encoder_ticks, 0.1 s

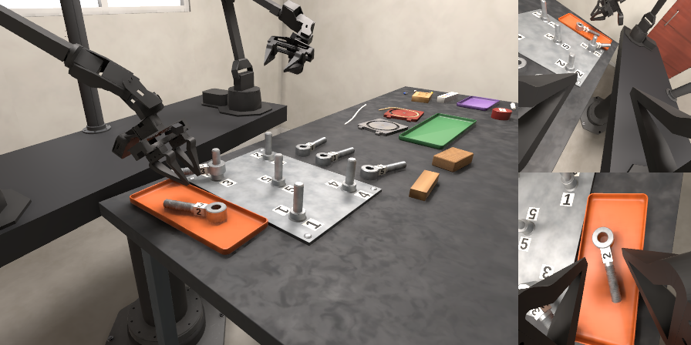R joints 46 7 119 -38 30 -119, 409 -200 82, 55 13 -82, 24 -97 1, 44. L joints -1 -14 129 63 82 79, 307 295 215, -5 -88 -47, -98 -5 20, 66. Camera 878 -654 394, -50 75 -43, 83 55 -1
2571,2125,3397,1614,2389,698,44,2037,1888,3517,2763,2979,2944,66

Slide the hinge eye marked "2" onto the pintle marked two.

2569,2139,3403,1593,2372,717,44,2037,1888,3517,2763,2979,2944,66
